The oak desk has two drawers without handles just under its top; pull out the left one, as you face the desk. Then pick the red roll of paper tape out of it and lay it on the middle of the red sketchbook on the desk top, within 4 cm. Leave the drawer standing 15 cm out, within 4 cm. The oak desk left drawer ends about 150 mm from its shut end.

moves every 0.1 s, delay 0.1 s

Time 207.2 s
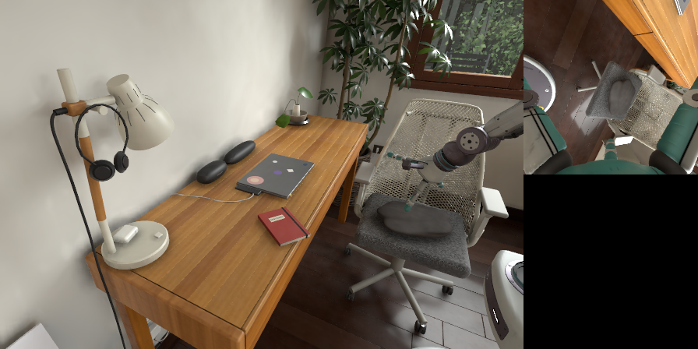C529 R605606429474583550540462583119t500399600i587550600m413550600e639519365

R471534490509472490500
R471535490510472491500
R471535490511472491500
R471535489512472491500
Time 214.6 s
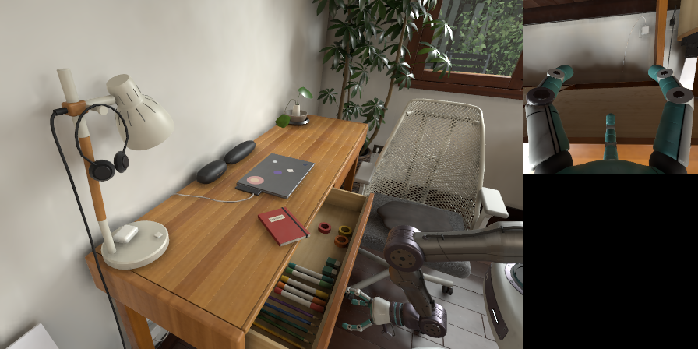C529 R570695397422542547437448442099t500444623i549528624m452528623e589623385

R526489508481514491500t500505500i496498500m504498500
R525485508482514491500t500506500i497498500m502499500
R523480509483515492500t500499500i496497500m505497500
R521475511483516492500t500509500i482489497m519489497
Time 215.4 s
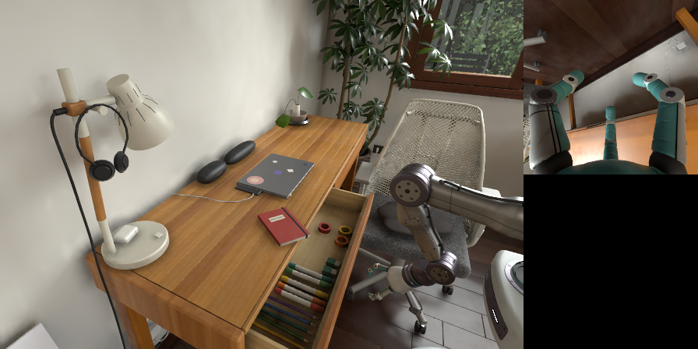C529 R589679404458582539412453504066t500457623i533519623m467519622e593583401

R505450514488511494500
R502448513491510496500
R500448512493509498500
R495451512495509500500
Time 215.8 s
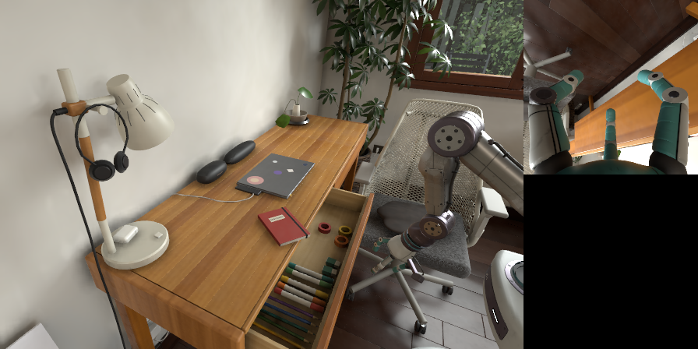C529 R592655410473592529411464529076t500455623i539523623m462522623e609543392

R489456514496509501500
R480462520497509502500
R472468525497510504500
R466476528498511505500
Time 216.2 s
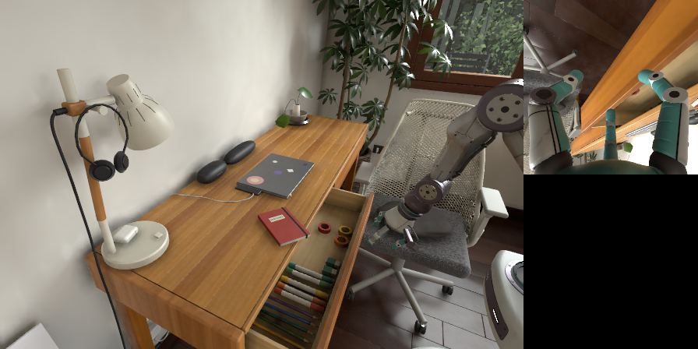C529 R587638415475593527416465542077t500455623i539523623m461522623e616533384

R462484530498511506500
R460492530498510506500
R462499529499510506500
R468503524500509506500
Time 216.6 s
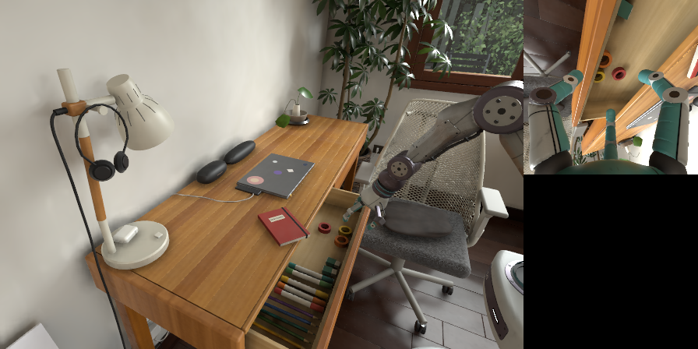C529 R569630430472592528428460558077t500455623i539523623m461522623e611538387

R476505517500506505500
R488504509501503503500
R497502503501501502500
hold
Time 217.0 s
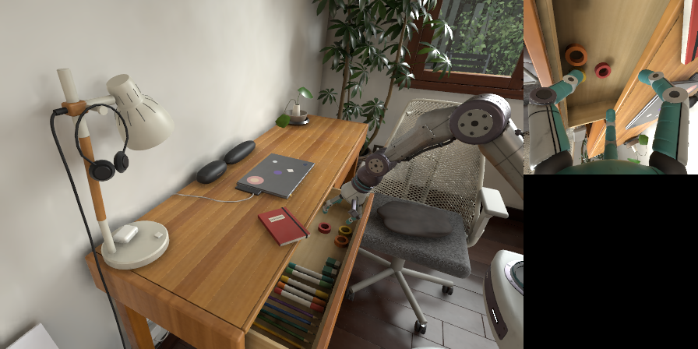C529 R560632436470590530435457563077t500455623i539523623m461522623e607542389

hold
Rt500518500i503502500m497502500
Rt500514503
Rt500522499
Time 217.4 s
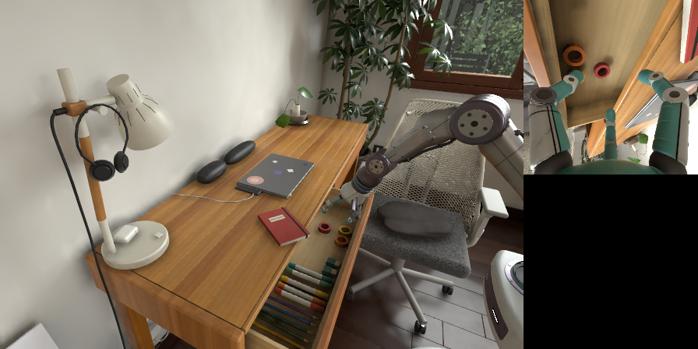C529 R560632436469590531436456563075t500458624i540523624m461523623e607542389

Rt500528490
Rt500530485
Rt500526484
Rt500520486
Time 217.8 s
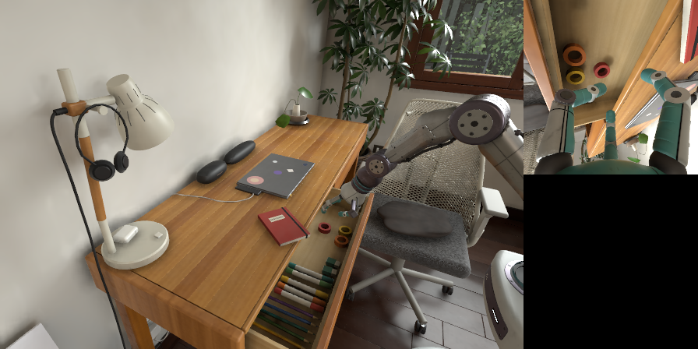C529 R560632436469590531436456563056t500492616i542524623m459524623e607542389

Rt500516487
Rt500514488
Rt500513487
Rt500509487
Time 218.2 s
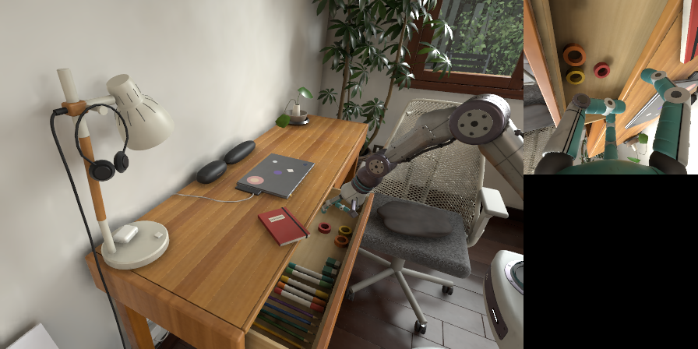C529 R560632436469590531436456563061t500515600i542524623m459524623e607542389

Rt500505490
Rt500501494
Rt500500496
R501499500
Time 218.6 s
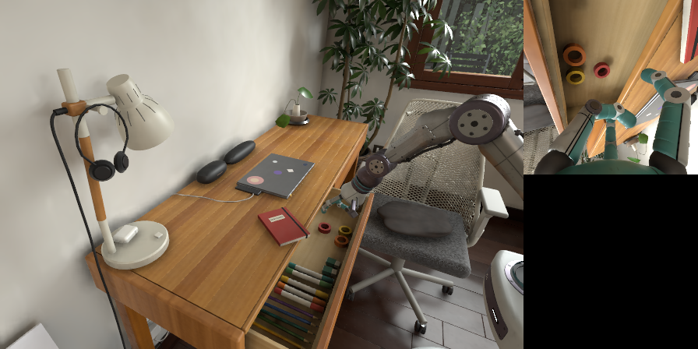C529 R560632436469590531436456563067t500524586i542524623m459524623e607542389

hold
R501499500
hold
Rt500500501
hold
R501502501501500501500t500499500
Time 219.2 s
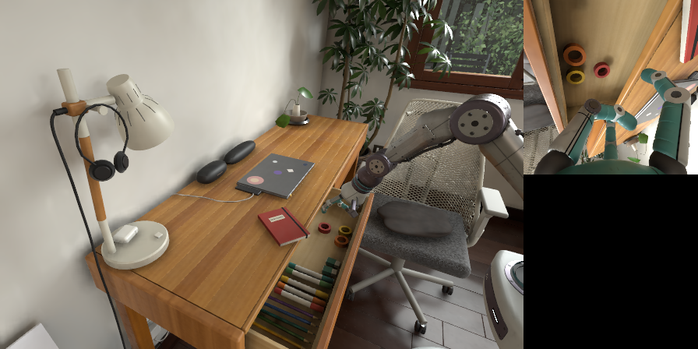C529 R560632436469590531436456563067t500524585i542524623m459524623e608542389

R503505503504501504500
R504510505507502507500t500500501
R506516508509503509500
R507521510509503509500
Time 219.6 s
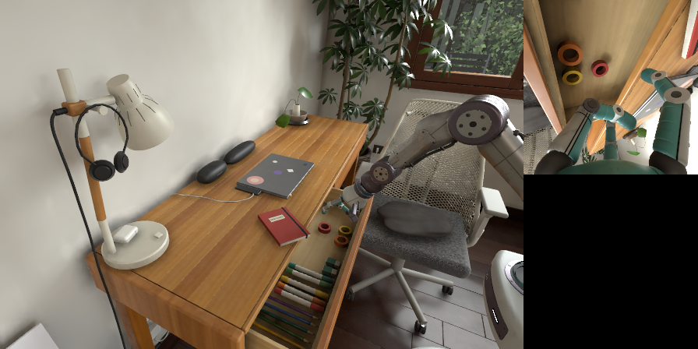C529 R561635438463585538441447561066t500523585i542524623m458524623e608542390

R507526511507503507500
R506528512503502502500
R503528512498502497500
R501525510494502494500t500500499
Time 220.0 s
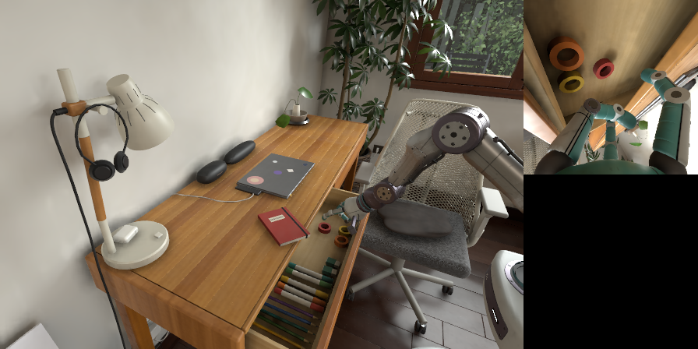C529 R563648443460580544446440560067t500523586i542524623m458524623e604553398

R501520509492501493500
R500515507492501493500
R499513506495501496500
R498513506498500498500t500500501
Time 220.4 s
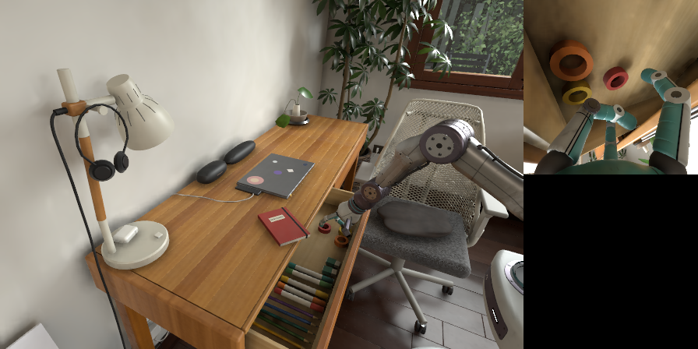C529 R563655446468588536442452566067t500524585i542524623m458524623e603558400

R496515506
R495515507501500501500
R495513506
R497509504
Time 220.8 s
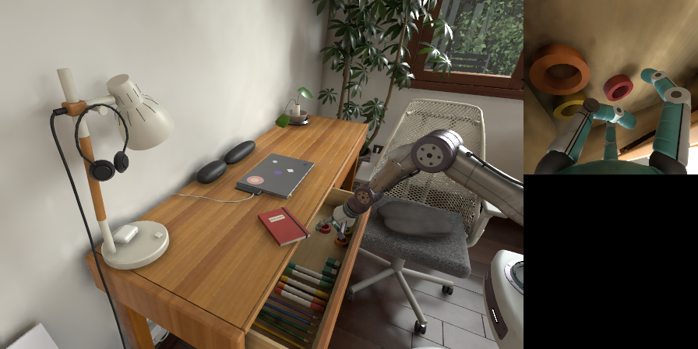C529 R561662449469588536442452566067t500524586i542524623m458524623e601565403

hold
hold
R501500500
hold
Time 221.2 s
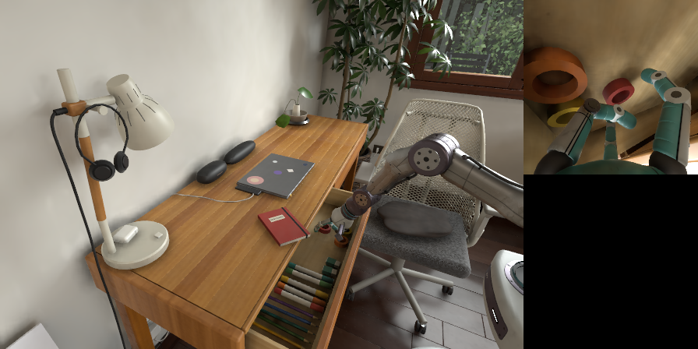C529 R560664450469588536442452566067t500524586i542524623m458524623e600568404

Ri490494500m510494500
Ri491495500m508495500
Ri492495500m508496500
Ri493496501m506496501
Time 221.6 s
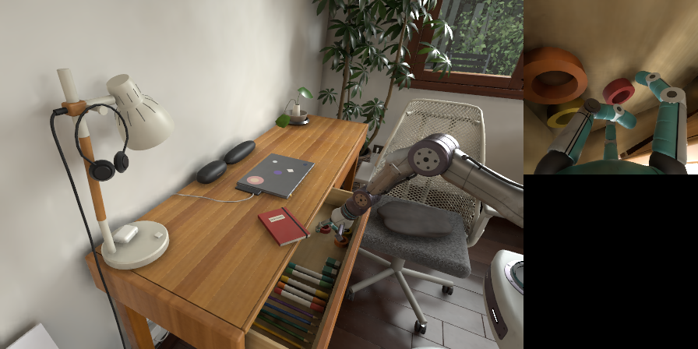C529 R560664450469588536442452566055t500524586i534520624m466520623e600568404

Rt500500499i494496501m506497501
Ri493496500m506496500
Ri493496500m507496500
Rt500500501i493496500m507496500
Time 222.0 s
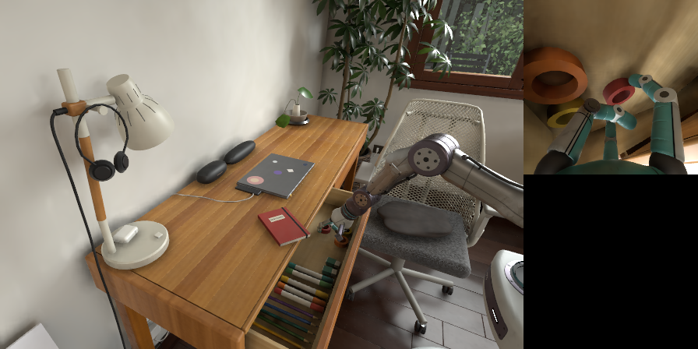C529 R560664450469588536442452566045t500524585i528516624m472516624e600568404

Ri493496499m506496500
Ri492496499m507496500
Rm507496499
hold
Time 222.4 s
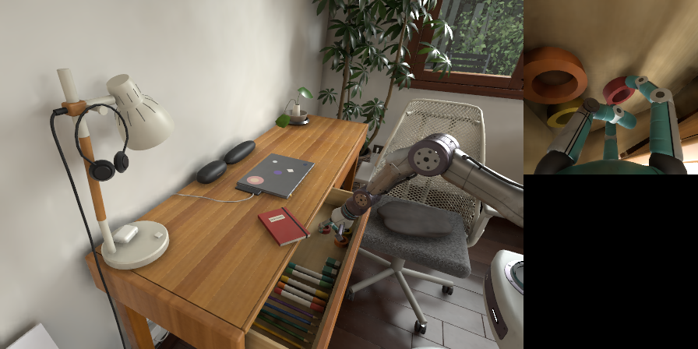C529 R560664450468588536442452566041t500524586i525514625m474515625e600568404

Rm507496498
R502494498
R504484496499500500500
R505478494
R505477492501500501500
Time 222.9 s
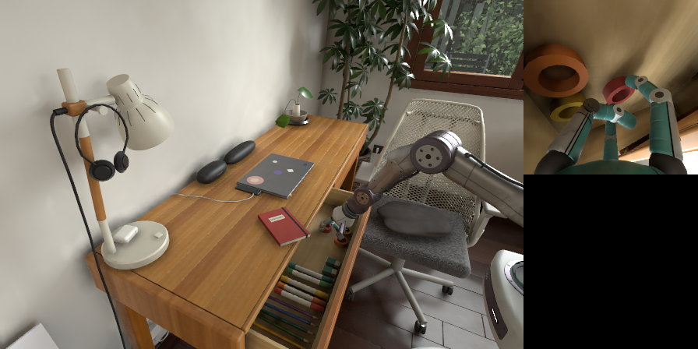C529 R561661449469588536442452566041t500524586i525514625m475515625e601565403

R503475490503499503500
R501472488506499506500
R498469485507498508500
R496467483507497507500
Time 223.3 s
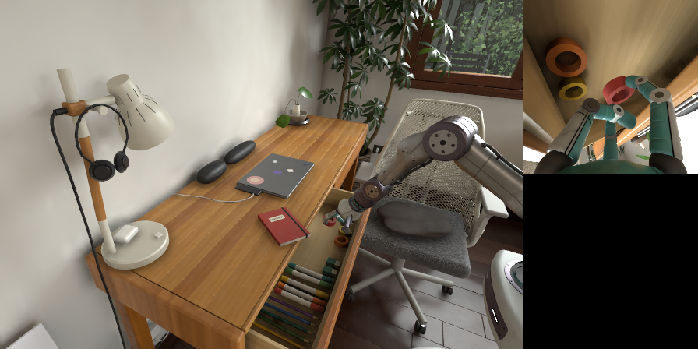C529 R562648444463583541445444562041t500524586i525514625m475515625e604551397

R493468483505497506500
R489469484503496504500
R483472485502495503500
R477476486501494502500
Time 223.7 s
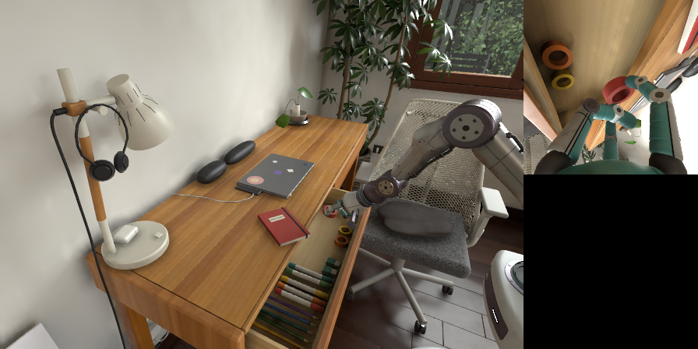C529 R559635438455577545446436556041t500524586i525514625m475515625e606544391

R471480486500493500500
R467484486499492499500
R462489485499492498500
R457492483498491497500
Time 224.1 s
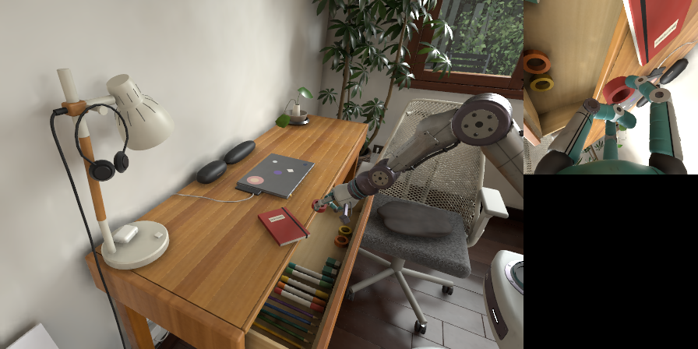C529 R547626432450577541441436550041t500524586i525514625m475515625e605541385

R454493483496491494500
R455495484495491492500
R462496486495492492500
R472497489496494493500
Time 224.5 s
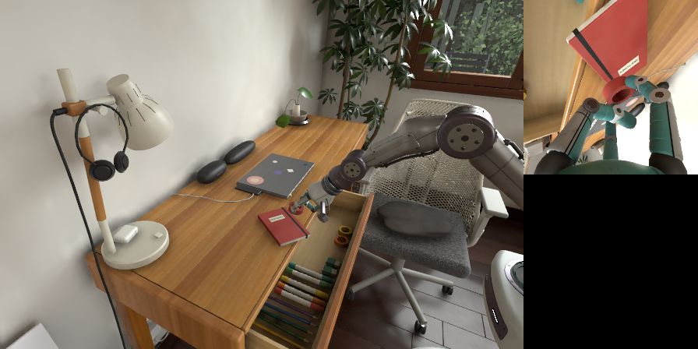C529 R528624425453583530430444544041t500524586i525514625m475515625e596547382

R483497493497497496500
R493498496499499499500
hold
hold
